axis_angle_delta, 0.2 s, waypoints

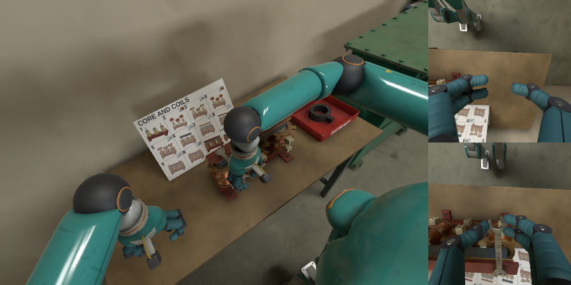R 373 125 242, 2 -2 -100, -10 99 -2, 22, tips 0 -26 146, 12 15 145, -12 12 144. L 342 389 284, -2 2 -100, 1 100 2, 34, tips 0 26 129, 12 -25 131, -12 -25 130. Base. Camera 150 275 755, 60 -22 -77, -51 -84 -16

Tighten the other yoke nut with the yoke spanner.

right position: 0.2 -0.4 0.1; rotation: 0.33 -0.01 0.94 2.1; gripper: 0.8; thumb: 0.0 3.8 -2.0; index: 0.0 -2.0 -1.0; middle: 0.0 -1.9 -0.9
left position: 0.0 0.1 -0.1; rotation: -0.97 0.22 0.06 0.1; thumb: 0.0 0.0 0.0; index: 0.0 -0.1 0.0; middle: 0.0 0.0 0.0
base: 0.0 0.0 0.0
